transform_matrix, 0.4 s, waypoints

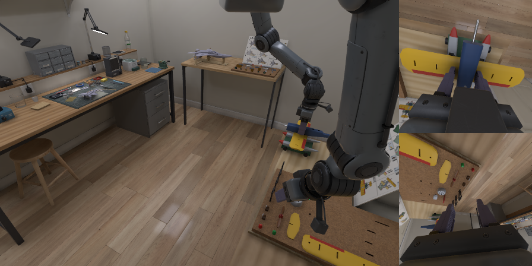R 98 -448 1038, -6 52 -85, -99 -12 0, 52. L 361 70 937, 1 -1 -100, 48 87 0, 48. Base. Camera -165 -885 1534, 1 84 -55, 100 0 1
right matrix: 0.104 -0.993 -0.063 0.098 -0.843 -0.121 0.525 -0.448 -0.529 -0.001 -0.849 1.038; gripper: 0.052
left matrix: -0.875 0.485 0.006 0.361 0.485 0.875 -0.006 0.070 -0.008 -0.003 -1.000 0.937; gripper: 0.048
base: 0.000 0.000 0.000

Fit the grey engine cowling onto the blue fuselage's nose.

right matrix: 0.104 -0.993 -0.063 0.099 -0.843 -0.121 0.525 -0.448 -0.529 -0.001 -0.849 1.037
left matrix: -0.875 0.485 0.006 0.359 0.485 0.875 -0.007 0.077 -0.008 -0.003 -1.000 0.975
